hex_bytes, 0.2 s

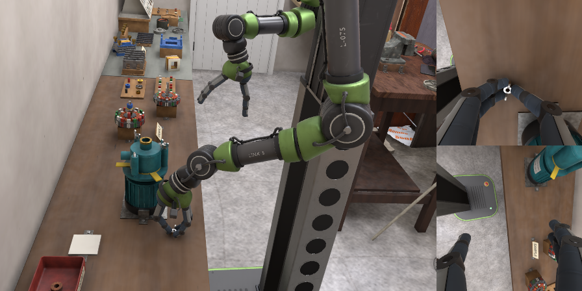R 69 566 1209, -27 95 -15, -96 -28 -9, 126, tips 0 -75 146, 12 74 147, -12 74 147. L -49 790 882, 0 100 0, -100 0 4, 4, tips 0 11 145, 12 -8 146, -12 -12 147. Base. Camera 1607, 5 51 86, 100 -9 0

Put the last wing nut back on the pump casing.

8008008008008008000008008008008008008008008008007FF802769800800800FFF80080080080080080080080C7F3800800800
